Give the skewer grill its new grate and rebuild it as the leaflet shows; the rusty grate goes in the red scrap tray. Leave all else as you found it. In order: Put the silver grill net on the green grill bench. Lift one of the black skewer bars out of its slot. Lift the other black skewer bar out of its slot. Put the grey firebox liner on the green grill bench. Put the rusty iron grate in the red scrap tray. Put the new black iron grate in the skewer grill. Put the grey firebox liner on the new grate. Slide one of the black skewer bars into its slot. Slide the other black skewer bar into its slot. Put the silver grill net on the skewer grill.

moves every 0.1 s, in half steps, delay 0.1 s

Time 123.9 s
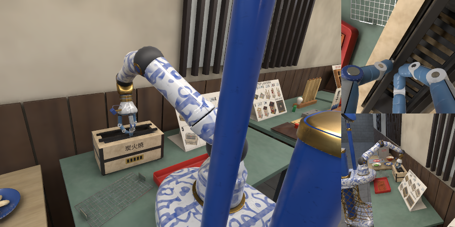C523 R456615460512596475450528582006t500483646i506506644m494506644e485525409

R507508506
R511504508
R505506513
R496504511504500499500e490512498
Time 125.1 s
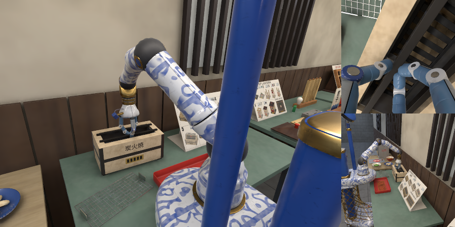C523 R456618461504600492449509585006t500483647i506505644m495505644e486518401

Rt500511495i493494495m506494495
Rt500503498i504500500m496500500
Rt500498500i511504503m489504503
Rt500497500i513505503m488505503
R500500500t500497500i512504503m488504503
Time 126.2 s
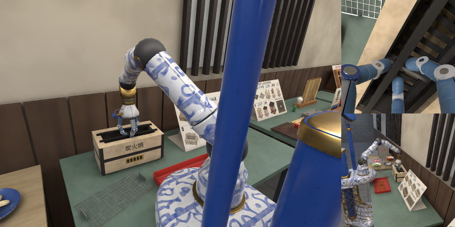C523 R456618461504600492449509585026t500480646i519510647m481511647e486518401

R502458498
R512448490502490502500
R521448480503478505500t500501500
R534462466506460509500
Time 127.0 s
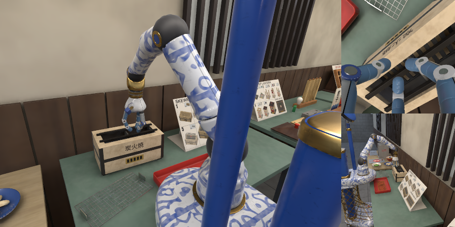C523 R466606451495600499415496553025t500479647i518510647m482511647e506499391

R541518460508432512500
R536524467503434513500
R533532470501434515500
R530538474497434516500e515500526
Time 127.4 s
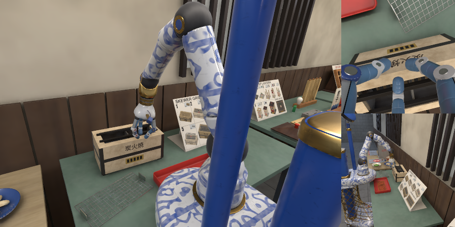C523 R474610442484599499401484506025t500479647i518510647m482511647e517495391

R525544479492432517500e502510539
R520552484492432517500
R519560486492434517500
R517562487493436515500
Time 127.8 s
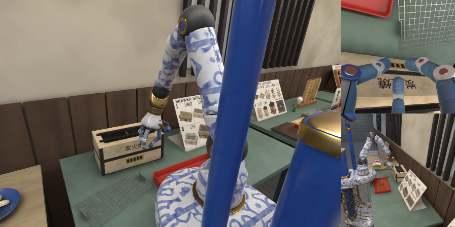C523 R479621437476596485413472460025t500479647i518510647m482511647e517499402

R514560491495440515500
R509548494495454513500
R507532495496468507500
R503516496499484504500
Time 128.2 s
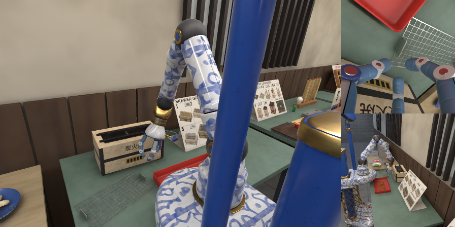C523 R481631435475593472435462434025t500479647i518510647m482511647e515505412

hold
hold
hold
R488512487
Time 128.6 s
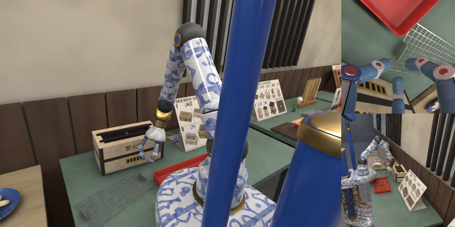C523 R482633435475592470441461430025t500479647i518510647m482511647e515506414

R477526473
R469540463
R469548463
R479552475e473530523
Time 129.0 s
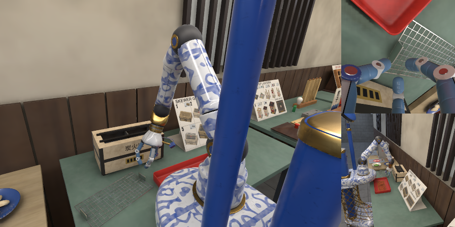C523 R477640429475592470441461430025t500479647i518510647m482511647e511510417

R492552490e478534528
R500542500
R504530503
R502516502
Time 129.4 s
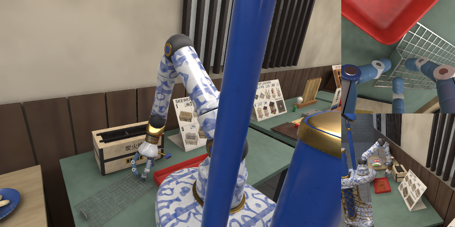C523 R475649427475592470441461430025t500479647i518510647m482511647e508515421

hold
hold
hold
Rt500511500i489493496m510494497
R500500500500498500500i486492492m514492492
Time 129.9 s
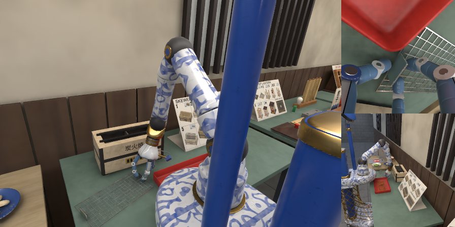C523 R475651427475592470441461430025t500480647i518510647m482511647e508517423

Rt500510499i486492492m514492492
Rt500506499i487492491m513492491
Rt500510498i488491491m512491491
Rt500514496i489490491m511490491
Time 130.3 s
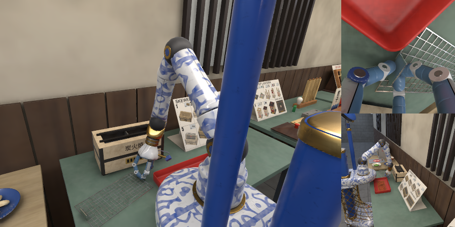C523 R475651427476592470441461429003t500488648i506505642m494506642e507517423

Rt500517493i489489490m511489490
Rt500520490
Rt500522487
Rt500523485
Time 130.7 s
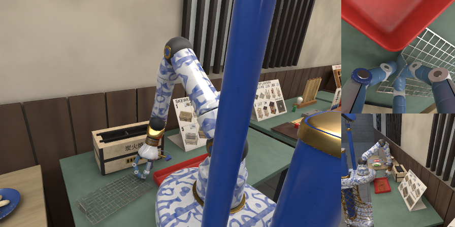C523 R475651427476592470441461429002t500490649i506506642m494506641e507517423

hold
hold
R500478500
R500458500
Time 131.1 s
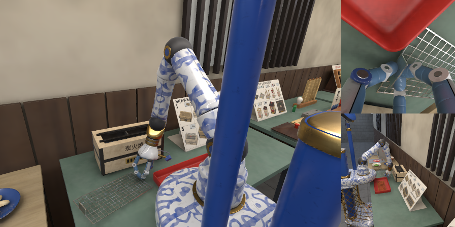C523 R475651427476592470441461429002t500491647i506506642m494506641e507517423

R502442500
R504432501
R507428504500502502500
R513424507498506502500
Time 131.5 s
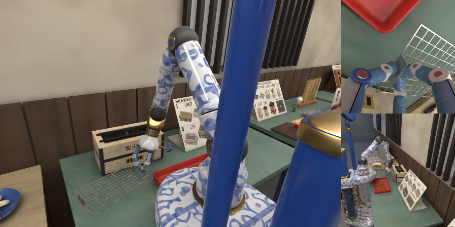C523 R476636427475592471441462429002t500491647i506506641m494506641e512506413

R519414514498508500500
R527404520498508500500
R530400523498508500500
R531402527498510502500
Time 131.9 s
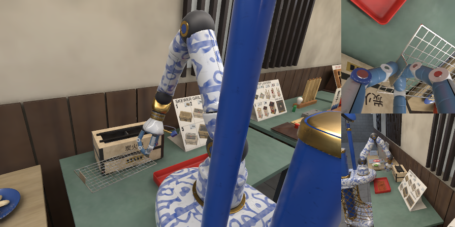C523 R481617431474593473436462433002t500491647i506506641m494507641e522497401

R528406541498512502500
R527412555498514500500
R521430574498514500500
R514448589498514502500e490510527
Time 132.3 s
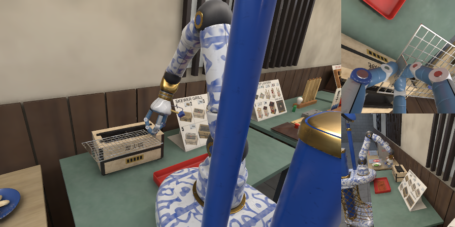C523 R486600440471593475431462439002t500491647i506506641m494507641e528493395

R508472600498512502500
R503492605500512500500
R498508608500512500500
R494518605500512502500
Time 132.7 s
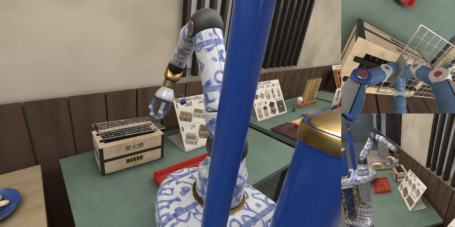C523 R488595464469592477425462447002t500491647i506507641m494507641e523500408

R491522600502510502500
R493522593502510502500
R494518568502508502500
R496512546
